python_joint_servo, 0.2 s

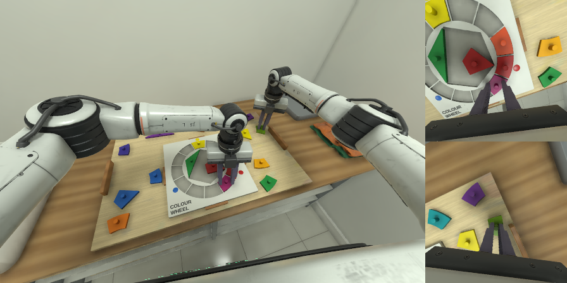R joints 75 27 -71 41 -110 85 37, 641 -330 40, 7 -3 -100, -42 -91 0, 12. L joints 87 -5 -101 77 -83 80 -104, 377 -93 45, -13 1 -99, -10 -100 0, 32. Torso joints 354. Base. Camera 148 -11 521, 66 -9 -74, -14 -99 0
right.servo_j([1.317, 0.473, -1.238, 0.713, -1.922, 1.480, 0.646])
right.gripper.move(0.012)
left.servo_j([1.523, -0.091, -1.765, 1.352, -1.442, 1.405, -1.814])
left.gripper.move(0.032)
torso.move(0.354)
base.move(0.000, 0.000, 0.000)

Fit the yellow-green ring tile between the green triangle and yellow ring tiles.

right.servo_j([1.331, 0.480, -1.237, 0.730, -1.920, 1.498, 0.654])
right.gripper.move(0.000)
left.servo_j([1.535, -0.086, -1.755, 1.361, -1.434, 1.414, -1.806])
